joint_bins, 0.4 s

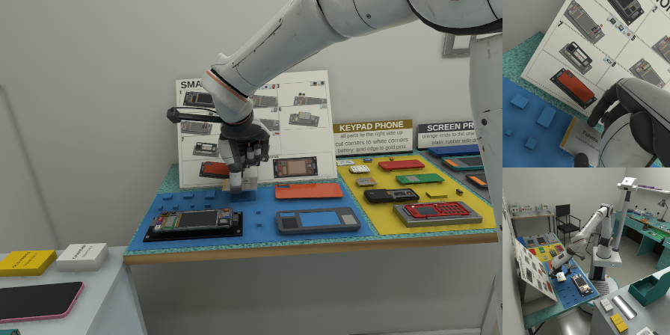R joints 30 15 98 -45 48 42, 584 -374 38, -1 0 -100, 42 -91 -1, 31, tips 22 31 158, 23 102 159, 9 64 90, -15 61 80, -31 59 73. Torso joints 421. Camera 199 216 378, 47 -79 -39, -87 -48 -6

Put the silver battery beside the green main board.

104 115 136 128 146 130 29 128 128 128 128 128 128 128 128 128 128 128 128 128 128 128 128
